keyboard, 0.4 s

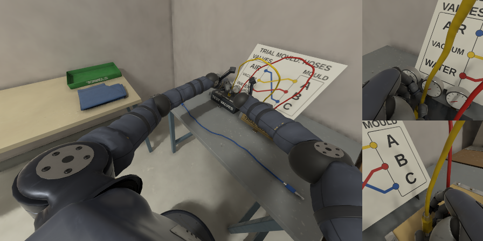R 428 433 505, 35 71 61, 90 -8 -42, 12, tips 18 28 107, 18 66 108, 7 44 70, -10 41 63, -21 39 58. L 318 416 656, 70 71 -7, -18 8 -98, 0, tips 18 -37 105, 19 -53 107, 7 -45 63, -10 -43 56, -22 -41 51. Base. Camera 506, 0 72 70, 100 0 0

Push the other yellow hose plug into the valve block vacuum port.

R> a2 r4 s1 j1 z3 thumb 2 3 -1 middle -1 0 5 ring 0 0 3 little 0 0 1 L> thumb 0 0 -1 index 0 1 -1
